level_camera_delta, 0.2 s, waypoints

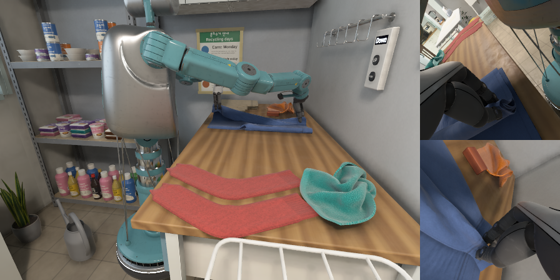R 434 283 1013, 23 97 -6, 31 -1 95, 2, tips 16 33 125, 22 51 126, 3 50 126. L 34 246 1148, 0 100 0, 8 0 100, 0, tips 13 -35 125, 21 -49 125, 2 -50 125. Base. Camera 1163, -1 36 93, 100 2 0

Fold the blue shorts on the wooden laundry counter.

R500508500499500500498t504540481i496475487m502487492 L505530530500500500500t507462481i497525487m502511493 B500500500
